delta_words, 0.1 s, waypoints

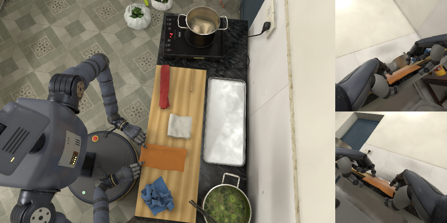R -132 1249 112, 74 52 43, 52 -85 12, 23, tips 15 20 124, 15 73 125, 7 44 75, -10 40 66, -21 39 60. L -121 1250 208, 63 52 -58, -47 85 24, 23, tips 15 -21 125, 15 -73 126, 7 -44 74, -10 -40 66, -22 -40 59. Base. Camera 2007, 1 95 31, 100 -1 0

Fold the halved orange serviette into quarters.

R right 4 up 1 tipaway 0 close 1t500500500i500500500r500500500l500500499 L right 5 up 1 near 1 open 1t500500500i500500500m500501500r500500500l500500500 B500500501
